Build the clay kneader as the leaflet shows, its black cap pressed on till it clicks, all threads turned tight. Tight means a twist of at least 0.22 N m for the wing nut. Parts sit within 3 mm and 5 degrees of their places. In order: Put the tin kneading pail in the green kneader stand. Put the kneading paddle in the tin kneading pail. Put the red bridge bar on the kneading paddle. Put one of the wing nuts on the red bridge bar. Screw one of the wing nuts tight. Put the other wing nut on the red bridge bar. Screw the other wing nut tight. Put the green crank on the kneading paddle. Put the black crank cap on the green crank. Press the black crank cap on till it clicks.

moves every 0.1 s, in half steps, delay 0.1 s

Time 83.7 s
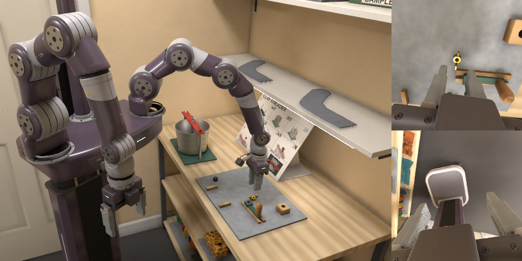C527 R456657422500600500437500422094e432536435 L561701522500600500531500405032e526584524

hold
hold
L496496503
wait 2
L497498498
hold
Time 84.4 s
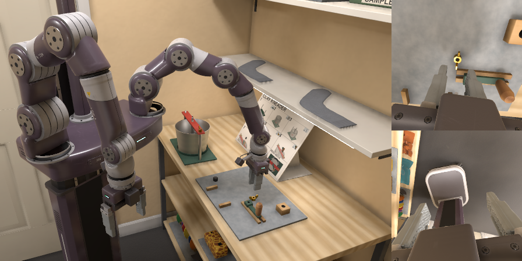C527 R456657422500600500437500422094e433536435 L561701522500600500531500405032e526583524

L498504499
L498514499
L498528499500498500500
L498544499498496499500
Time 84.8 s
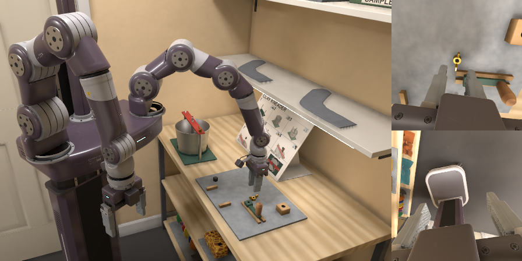C527 R456657422500600500437500422094e432536435 L561705522499600500532500405032e526587524

L498552499
L500548500501496498500
L498538499
Re501500498 L498524499e487534499
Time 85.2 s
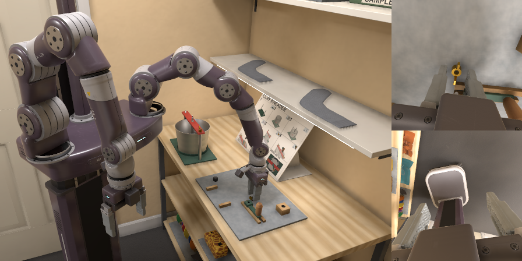C527 R456657422500600500437500422094e432536435 L561715522499600500534500406032e527597524

L498512499
hold
hold
hold
L497498501500500500468
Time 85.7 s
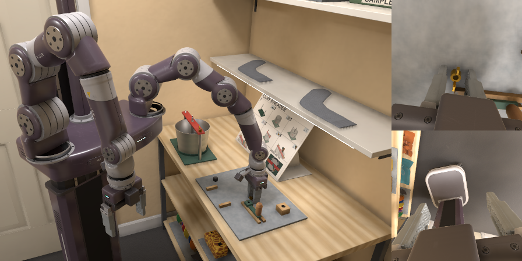C527 R456657422500600500437500422094e433535435 L561717522500600500534500406032e526600524

hold
hold
hold
L497490501
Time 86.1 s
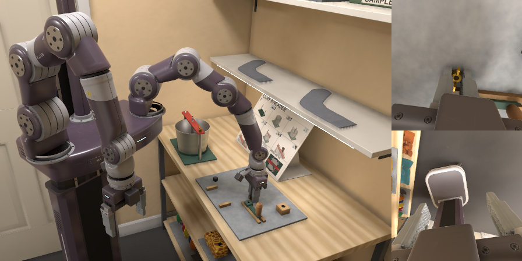C527 R456657422500600500437500422094e433535435 L561717522500600500534500406017e526600524

L496478503500498500500
L487466518500492500500
L472456542500482500500
L463450562500474500500
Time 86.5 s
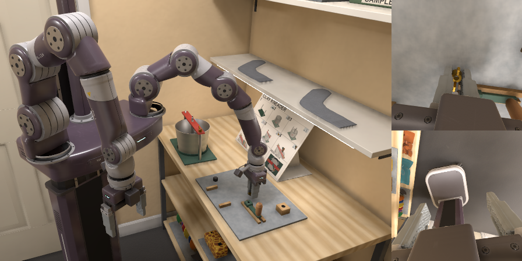C527 R456657422500600500437500422094e433535435 L559711526500600500541500409017e524592527

L456450574500470500500
L450448580500468500500
L449446582501466503500
L449446582501466503500
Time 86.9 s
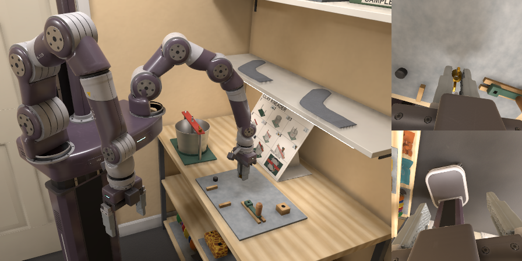C527 R456657422500600500437500422094e433536435 L549699544501600499561499421017e519579539

L449448582502466501500
L449448582502466501500
L449446582501466503500
L449446582501466503500
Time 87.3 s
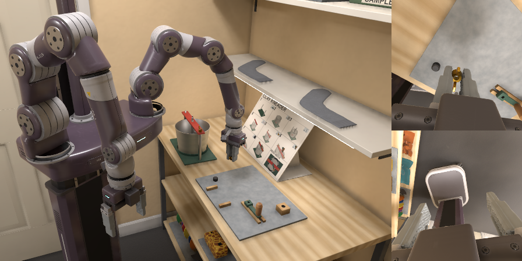C527 R456657422500600500437500422094e433536435 L539688562501600499580499440017e510568550

L451448583501466503500
L451446583502466501500
L452446581502466501500
L449450582501466503500
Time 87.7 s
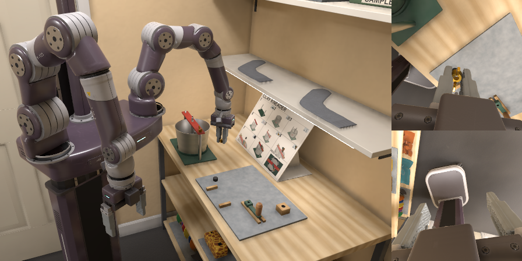C527 R456657422500600500437500422094e433536435 L529676580501600499593499462017e500559560

L447454585501466503500
L448460588502464501500
L448468588502464501500
L447476590501464503500
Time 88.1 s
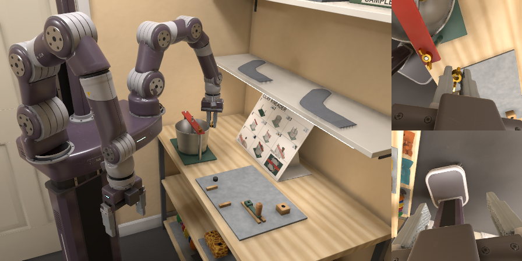C527 R456657422500600500437500422094e433536435 L518668599501600500599499488017e491554568

L446484587501464503500
L448488588502464501500
L448490588502462501500
L448492588502462501500
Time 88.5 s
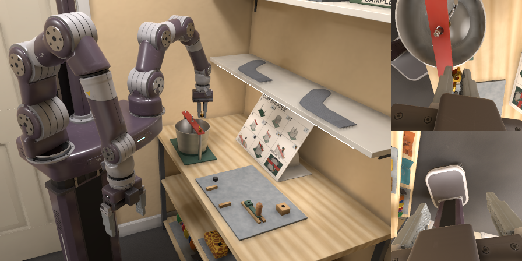C527 R456657422500600500437500422094e433536435 L507666619500600499599500516017e484557578

L447496590502464501500
L448500588502464501500
L448504588502464501500
L449508586502464501500
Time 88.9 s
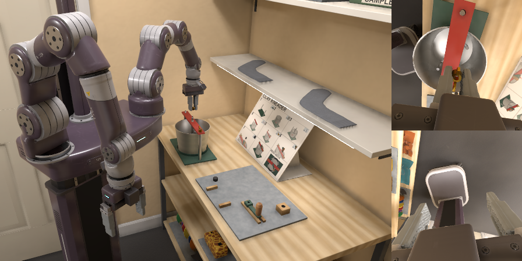C527 R456657422500600500437500422094e433536435 L496666638500600499591501543017e478564588

L451512583503466499500
L457514572503470499500e480546544
L466518557502476501500e487540536
L478520536503484502500e491532525
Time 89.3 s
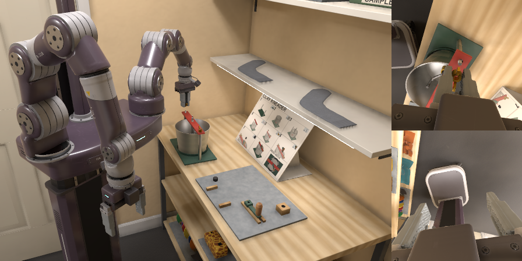C527 R456657422501600500437500422094e433535434 L487669654500600499579501562017e473574598

Re495504504 L489520515e496520516
L498512503e500512509
L499504497500500500500e500508504
L499498497e499502502
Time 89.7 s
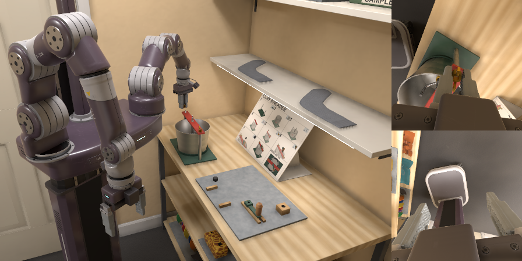C527 R456657422500600500437500422094e433536435 L486672657500600500577500564017e473577600

Le499502502
hold
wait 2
L502498497
hold
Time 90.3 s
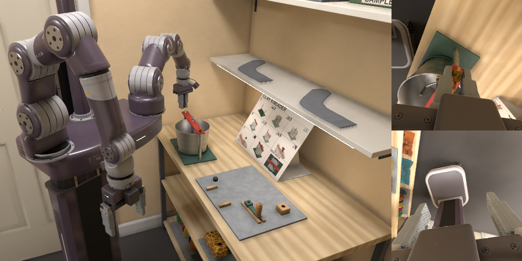C527 R456657422500600500437500422094e433535434 L486673657500600500577500564017e473577600

hold
hold
L506498490
L513500482
L515504481
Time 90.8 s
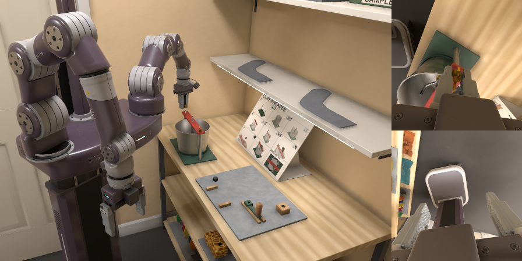C527 R456657422500600500437500422094e433535434 L487673655500600500577500564017e474576599

L513510485
L508512491
L502512497501500498500
L498512499
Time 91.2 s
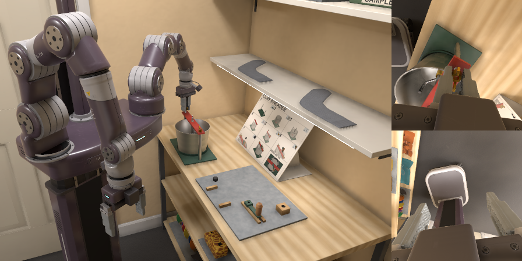C527 R456657422500600500437500422094e433535434 L489675653500600500577500564017e475577599

L499510497
L499504497
hold
hold
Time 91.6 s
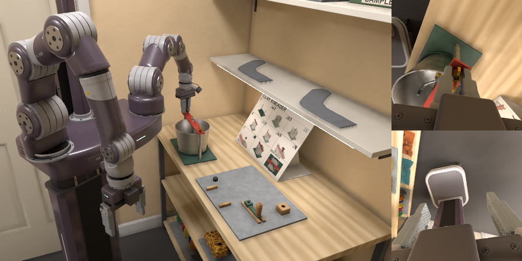C527 R456657422500600500437500422094e433535434 L489677653500600500577500564017e475578599

hold
L499500497500546500500
L499500497500592500500
L499500497500606500500
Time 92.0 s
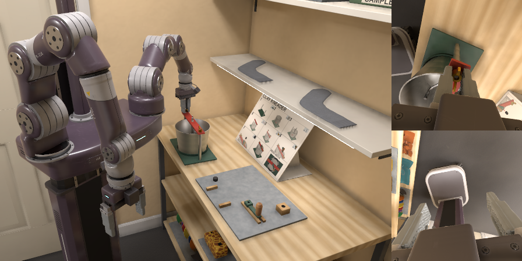C527 R456657422500600500437500422094e433536434 L489677653500600500594500535017e475577599

L499500497500608500500
L501500498500610500500
L501500498500608500500
L502500497500608500500
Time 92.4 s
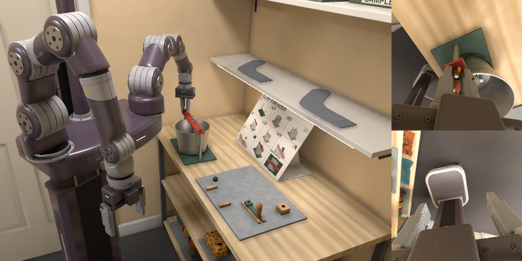C527 R456657422500600500437500422094e433535434 L489677653500600500589500454017e475578599

L502500497500608500500
L502500497500610500500
L502500497502600501500
L502500497500564500500
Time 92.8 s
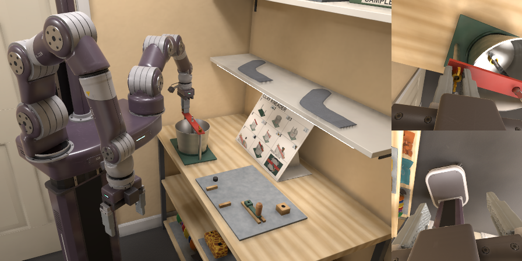C527 R456657422500600500437500422094e433535435 L489677653500600500529500404017e475577599

hold
L502500497500504500500
hold
L502500497500500500523
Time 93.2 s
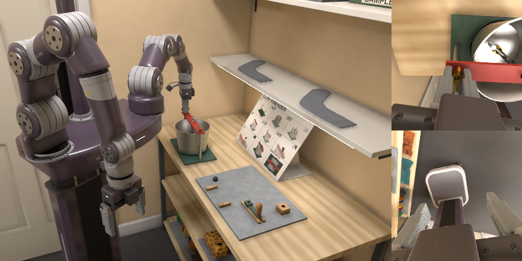C527 R456657422500600500437500422094e433535435 L489677653500600500519500402017e475578599

hold
hold
hold
L498494499
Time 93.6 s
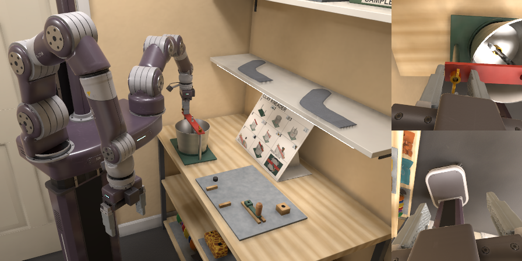C527 R456657422500600500437500422094e433535434 L489677653500600500519500402040e475578599

L497484505
L492474509500498500500
L472482505500490500500
L453492501500480500500
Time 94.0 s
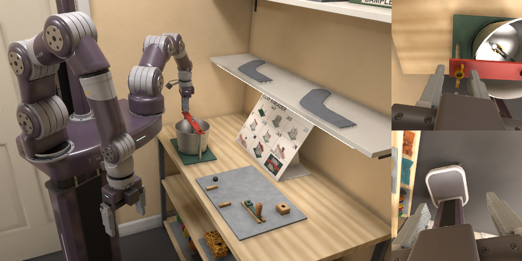C527 R456657422500600500437500422094e433535434 L486674655500600500523500403040e473576600

L456498512500474500500
L473498524500474500500
L497500530500474500500
L518498533502474501500
